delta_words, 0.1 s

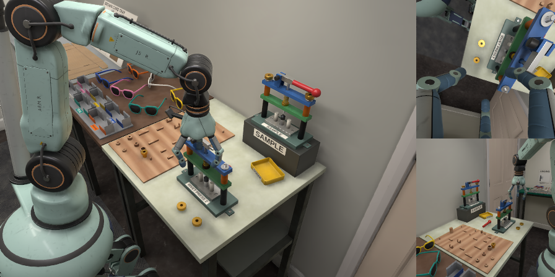R -25 587 670, 0 100 -1, 87 0 48, 80, tips 0 -48 147, 41 24 147, -42 24 146. Base. Camera 813, 0 61 79, 100 0 0

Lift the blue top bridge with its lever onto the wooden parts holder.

R right 8 up 18 away 44 ccw 5 open 1t500500500i501500499m500500500 B500500500
